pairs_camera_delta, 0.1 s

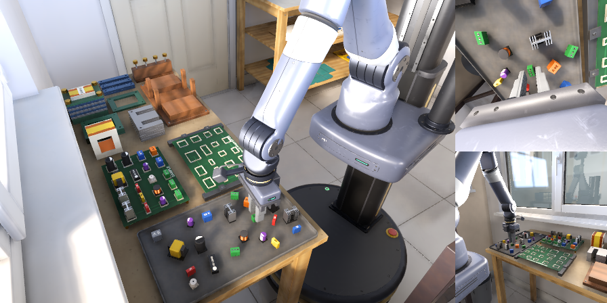R 68 143 775, 1 75 66, -41 -60 69, 21. Base. Camera 655, -2 -75 -66

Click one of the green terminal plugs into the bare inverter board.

position x=+0 y=+8 z=+8 rotation rx=+0.1 ry=+0.4 rz=+0.3 grip=-21 | base forward=+0 left=+0 turn_left=+0.0
